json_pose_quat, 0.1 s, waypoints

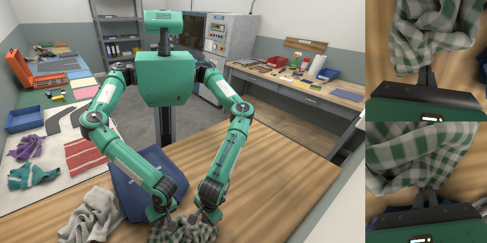R 724 -91 834, 5 -13 -99, 42 -90 14, 12. L 742 94 834, 0 1 -100, -91 -42 0, 3. Base. Camera 1039 -71 1555, -80 16 -58, 17 98 3
{"right": {"position": [0.724, -0.091, 0.834], "rotation": [0.070, 0.973, 0.218, 0.010], "gripper": 0.012}, "left": {"position": [0.742, 0.094, 0.834], "rotation": [0.003, -0.843, 0.539, 0.001], "gripper": 0.003}, "base": [0.000, 0.000, 0.000]}

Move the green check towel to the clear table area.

{"right": {"position": [0.727, -0.096, 0.831], "rotation": [0.069, 0.974, 0.215, 0.013], "gripper": 0.008}, "left": {"position": [0.741, 0.095, 0.831], "rotation": [-0.002, -0.843, 0.538, 0.001], "gripper": 0.004}, "base": [0.001, 0.000, 0.000]}
